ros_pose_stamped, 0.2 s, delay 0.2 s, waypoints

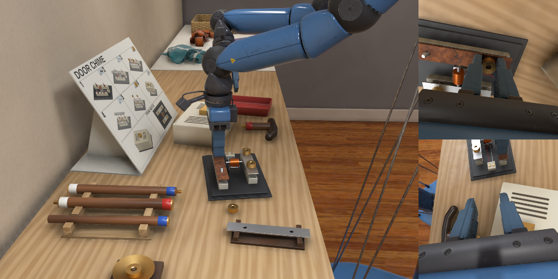R 496 -233 157, -6 70 -71, 100 9 0, 36. L 528 -36 55, 0 0 -100, 8 -100 0, 22. Base. Camera 545 879 509, 1 -91 -42, -100 0 -1
right_pose: {position: {x: 0.4958, y: -0.2332, z: 0.1569}, orientation: {x: -0.624, y: -0.681, z: -0.260, w: 0.280}}
right_gripper: {position: 0.0364}
left_pose: {position: {x: 0.5282, y: -0.0359, z: 0.0553}, orientation: {x: 0.999, y: 0.041, z: 0.001, w: 0.001}}
left_gripper: {position: 0.0218}
base: {forward: 0.0000, left: 0.0000, turn_left: 0.000}

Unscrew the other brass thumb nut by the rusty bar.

right_pose: {position: {x: 0.4960, y: -0.2333, z: 0.1573}, orientation: {x: -0.622, y: -0.683, z: -0.261, w: 0.281}}
left_pose: {position: {x: 0.5284, y: -0.0358, z: 0.0555}, orientation: {x: 0.928, y: 0.372, z: 0.001, w: 0.000}}
left_gripper: {position: 0.0000}
base: {forward: 0.0001, left: 0.0002, turn_left: 0.001}
